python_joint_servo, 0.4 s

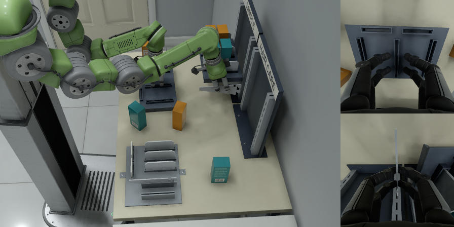R joints -34 37 16 47 141 101 84, 629 126 142, 30 3 -95, -14 99 -1, 0, tips 18 -6 145, 18 6 145, -18 6 146, -18 -6 146. L joints 5 -15 12 115 123 145 36, 358 223 63, 0 -1 -100, -16 99 0, 28, tips 18 22 147, 18 -22 147, -18 -22 147, -18 22 147. Torso joints 805. Base. Camera 501 -847 1158, -5 63 -78, 100 7 -1
right.servo_j([-0.587, 0.650, 0.280, 0.815, 2.453, 1.765, 1.461])
right.gripper.move(0.000)
right.move_thumb(0.018, -0.006, 0.145)
right.move_index(0.018, 0.006, 0.145)
right.move_middle(-0.018, 0.006, 0.146)
right.move_ring(-0.018, -0.006, 0.146)
left.servo_j([0.089, -0.270, 0.205, 2.004, 2.139, 2.528, 0.634])
left.gripper.move(0.028)
left.move_thumb(0.018, 0.022, 0.147)
left.move_index(0.018, -0.022, 0.147)
left.move_middle(-0.018, -0.022, 0.147)
left.move_ring(-0.018, 0.022, 0.147)
torso.move(0.805)
base.move(0.000, 0.000, 0.000)

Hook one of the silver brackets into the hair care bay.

right.servo_j([-0.578, 0.684, 0.258, 0.788, 2.477, 1.734, 1.469])
right.move_thumb(0.018, 0.022, 0.126)
right.move_index(0.018, -0.034, 0.114)
right.move_middle(-0.018, -0.037, 0.111)
right.move_ring(-0.018, 0.036, 0.111)
left.servo_j([0.090, -0.269, 0.205, 2.003, 2.140, 2.527, 0.633])
